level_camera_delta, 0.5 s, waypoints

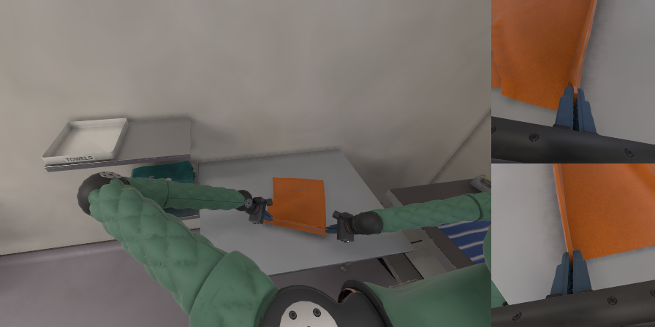R 387 896 548, -39 85 37, 21 -31 93, 3. L 128 903 614, 62 77 12, -21 31 -93, 3. Base. Camera 966, 1 67 74, 100 -2 0

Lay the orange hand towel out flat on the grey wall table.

R495533476499500501497 L492535479500500501497 B500500500
